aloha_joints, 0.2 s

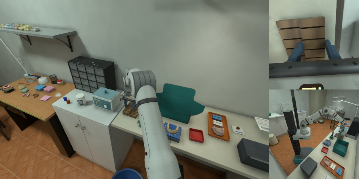R joints 6 51 73 0 57 37, 715 -69 35, -2 0 -100, 68 73 -1, 55. Torso joints 493. Base. Camera 8 122 692, 79 -26 -56, -31 -95 0
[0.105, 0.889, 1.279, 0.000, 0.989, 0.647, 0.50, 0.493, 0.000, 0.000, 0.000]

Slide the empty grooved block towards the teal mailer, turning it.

[0.124, 0.926, 1.202, -0.005, 1.020, 0.465, 0.43, 0.493, 0.000, 0.000, 0.000]
